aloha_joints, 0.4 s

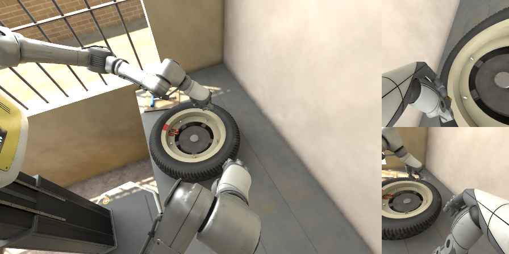R joints 16 39 -2 116 66 -85 8, 568 -289 256, -17 30 -94, 87 50 0, 80, tips 11 2 134, 25 99 135, 7 99 135, -11 100 131. L joints 42 31 -58 93 29 -57 15, 687 76 139, 18 18 -97, -67 74 1, 0, tips 18 -40 122, 19 -63 123, 7 -49 70, -11 -45 61. Torso joints 887. Base. Camera 481 -449 768, 15 58 -80, 91 -40 -12
[0.735, 0.538, -1.013, 1.632, 0.498, -1.001, 0.261, 0.00, 0.018, -0.040, 0.122, 0.019, -0.063, 0.123, 0.007, -0.049, 0.070, -0.011, -0.045, 0.061, 0.281, 0.683, -0.042, 2.030, 1.153, -1.483, 0.141, 0.78, 0.011, 0.002, 0.134, 0.025, 0.099, 0.135, 0.007, 0.099, 0.135, -0.011, 0.100, 0.131, 0.887, 0.000, 0.000, 0.000]

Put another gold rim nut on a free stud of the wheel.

[0.723, 0.478, -1.048, 1.505, 0.502, -0.876, 0.188, 0.00, 0.018, -0.045, 0.120, 0.020, -0.059, 0.122, 0.007, -0.048, 0.070, -0.011, -0.045, 0.062, 0.280, 0.683, -0.041, 2.031, 1.154, -1.483, 0.140, 0.77, 0.011, 0.003, 0.134, 0.025, 0.099, 0.135, 0.007, 0.099, 0.135, -0.011, 0.100, 0.131, 0.887, 0.000, 0.000, 0.000]
